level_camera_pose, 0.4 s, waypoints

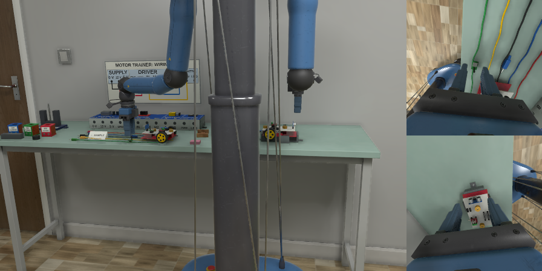R 415 321 1708, 0 100 2, -27 2 -96, 60. L -362 421 1770, 0 100 0, 28 0 96, 33. Base. Camera 1270, -1 24 97, 100 3 0
R604580677500600502473502404060 L410605692500600500528500596033 B500500500

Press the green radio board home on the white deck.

L410612693500600500529500596032
